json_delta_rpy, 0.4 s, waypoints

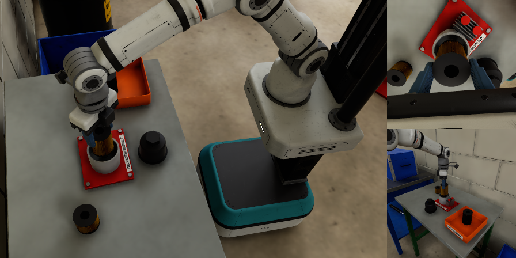R 664 186 151, -1 -1 -100, -67 -75 1, 56. Camera 605 702 906, -19 -54 -82, -98 20 10

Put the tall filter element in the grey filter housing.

{"arm": {"position": {"x": 0.3, "y": 0.2, "z": -37.1}, "rotation": {"roll": 0.3, "pitch": 0.1, "yaw": 0.4}, "grip": 0.42}}
